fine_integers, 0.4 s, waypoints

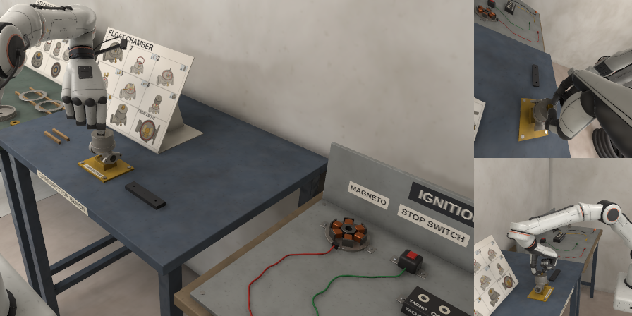R 536 281 112, -2 0 -100, -50 -87 1, 1, tips 24 51 155, 27 81 156, 9 64 89, -14 61 79, -31 60 72. Camera -61 -750 717, 64 57 -51, 68 -73 4
53596,28144,11229,30327,-8059,-231,94,2430,5056,15471,2692,8116,15584,900,6444,8890,-1391,6135,7933,-3137,5963,7203

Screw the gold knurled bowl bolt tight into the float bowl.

54014,27999,10935,30324,-8113,-223,365,2412,4916,15468,2680,8331,15594,904,6370,8970,-1367,6136,7916,-3154,5959,7203
